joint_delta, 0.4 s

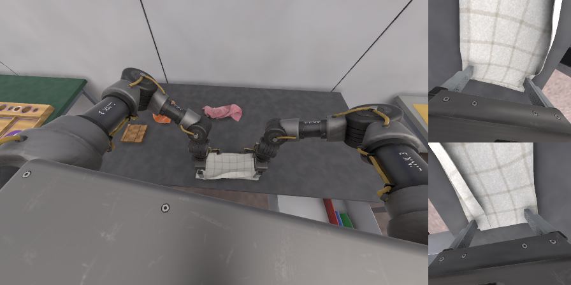R joints 74 17 -117 99 -61 -19 72, 418 -139 815, -1 0 -100, 99 14 -1, 102. L joints 75 14 -122 108 -59 -24 99, 367 128 815, -1 0 -100, -99 -14 1, 109. Torso joints 844. Base. Head 12 60. Camera 114 14 1523, 49 10 -87, 21 -98 0

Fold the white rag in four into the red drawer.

R498497502479505507489508 L498500499496502501497501 B500500500
